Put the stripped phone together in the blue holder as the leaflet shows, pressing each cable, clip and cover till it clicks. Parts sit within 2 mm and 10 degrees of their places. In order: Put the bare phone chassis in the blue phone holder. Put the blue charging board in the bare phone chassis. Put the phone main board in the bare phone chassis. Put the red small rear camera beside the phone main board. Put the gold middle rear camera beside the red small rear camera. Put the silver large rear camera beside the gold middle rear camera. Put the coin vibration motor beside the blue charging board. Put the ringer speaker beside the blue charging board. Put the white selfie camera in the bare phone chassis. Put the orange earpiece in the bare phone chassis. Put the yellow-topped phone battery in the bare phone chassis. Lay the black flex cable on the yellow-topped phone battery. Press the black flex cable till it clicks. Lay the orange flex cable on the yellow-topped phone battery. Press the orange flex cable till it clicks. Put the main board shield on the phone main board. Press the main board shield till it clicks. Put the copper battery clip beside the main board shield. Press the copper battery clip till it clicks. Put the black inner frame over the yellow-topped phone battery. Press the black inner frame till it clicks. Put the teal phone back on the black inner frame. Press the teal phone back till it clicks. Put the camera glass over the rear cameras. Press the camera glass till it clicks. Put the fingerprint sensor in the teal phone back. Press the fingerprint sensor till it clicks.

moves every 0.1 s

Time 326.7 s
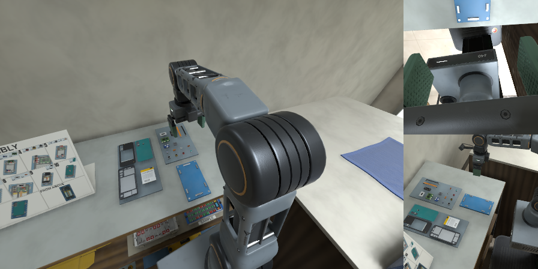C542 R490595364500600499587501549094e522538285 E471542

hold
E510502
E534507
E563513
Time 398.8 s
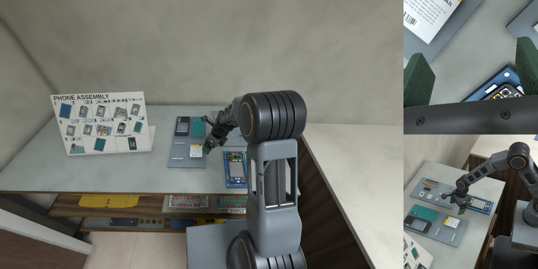C546 R514657380477596513560503580090e534551312 E494547

R478501500499481498500
R477502500499481498500
R477502501500481498500
R477503500500481498500
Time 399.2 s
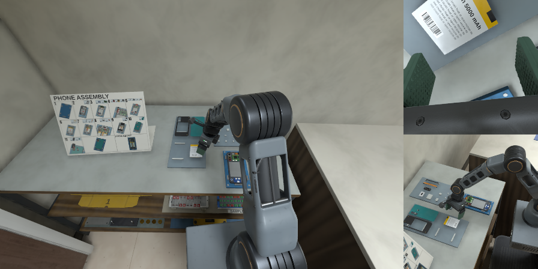C546 R505658380477597506535502593090e530553315 E494547

R476504500500481498500
R476507500501481499500
R478510501501483499500
R483513501500485499500
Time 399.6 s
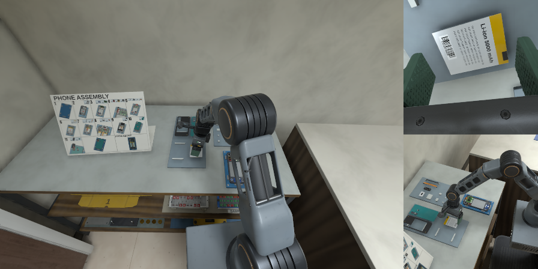C546 R495661381479598501509501600090e525557318 E494547

R490513500500491499500
R496510500
R499505500
hold
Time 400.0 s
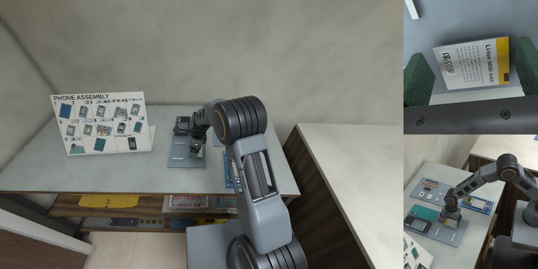C546 R492665381479598499501501600090e523560320 E494547

hold
hold
R501502500
R501504500
R500505500
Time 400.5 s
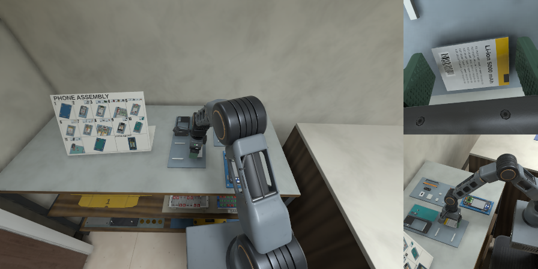C546 R492666381479598499501501600090e523560320 E494547

R500504500
hold
hold
hold
R500500500501500500488
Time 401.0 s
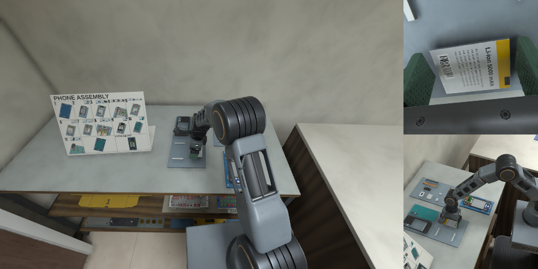C546 R492667381479598499501501600090e522561321 E494547

hold
R500500500500500500500
hold
R500500500
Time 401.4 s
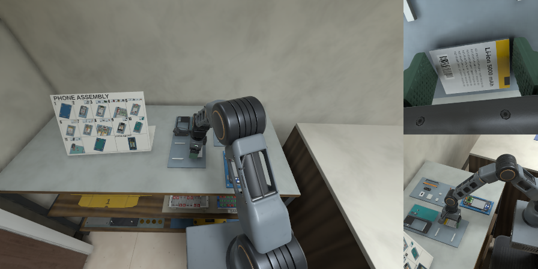C546 R492667381479598500501500600081e522561321 E494547

hold
R501496499
R503489498
R512482493
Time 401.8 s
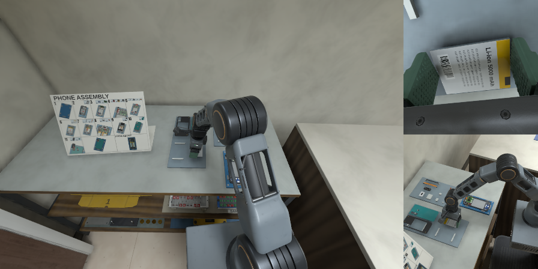C546 R493665380479598500501501600080e523560320 E494547

R525478486
R536480480499500501500
R542486476
R546493474
